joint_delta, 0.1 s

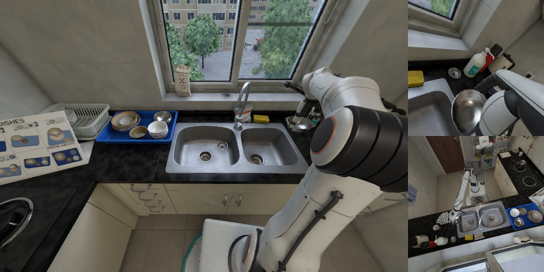R joints 20 14 90 -41 53 32, 661 -278 1011, 1 -1 -100, 62 -79 2, 116, tips 21 -4 177, 33 137 180, 9 130 178, -14 61 79, -31 59 72. Torso joints 411. Base. Camera 22 166 1480, 70 9 -71, 13 -99 0

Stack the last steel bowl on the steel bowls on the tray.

R467440572495506520485t500514502i500502499m500494500r500500499l501500500 B500500500
